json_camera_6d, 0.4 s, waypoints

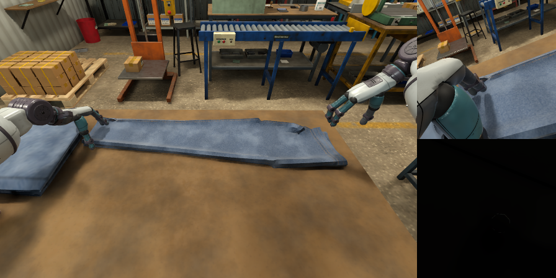R 502 -66 717, 0 74 68, -100 1 -1, 90, tips 21 3 153, 30 113 155, 6 113 155. L -465 -26 844, 25 66 71, 0 73 -68, 119, tips 22 14 152, 30 -125 155, 6 -130 154. Base. Head 0 43. Camera 591, 0 -73 -68
{"right": {"position": [0.502, -0.066, 0.717], "rotation": [0.008, 0.677, -0.736, -1.000, 0.006, -0.005], "gripper": 0.090, "thumb": [0.021, 0.003, 0.153], "index": [0.030, 0.113, 0.155], "middle": [0.006, 0.113, 0.155]}, "left": {"position": [-0.465, -0.026, 0.844], "rotation": [0.969, -0.172, -0.180, 0.003, 0.732, -0.682], "gripper": 0.119, "thumb": [0.022, 0.014, 0.152], "index": [0.030, -0.125, 0.155], "middle": [0.006, -0.130, 0.154]}, "base": [0.000, 0.000, 0.000], "head": [-0.001, 0.750]}

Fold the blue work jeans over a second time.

{"right": {"position": [0.502, -0.066, 0.717], "rotation": [0.008, 0.677, -0.736, -1.000, 0.006, -0.005], "gripper": 0.090, "thumb": [0.021, 0.003, 0.153], "index": [0.030, 0.113, 0.154], "middle": [0.006, 0.113, 0.155]}, "left": {"position": [-0.462, -0.018, 0.853], "rotation": [0.969, -0.171, -0.179, 0.003, 0.731, -0.682], "gripper": 0.119, "thumb": [0.021, 0.013, 0.152], "index": [0.030, -0.130, 0.153], "middle": [0.006, -0.130, 0.154]}, "base": [0.000, 0.000, 0.000], "head": [-0.001, 0.750]}
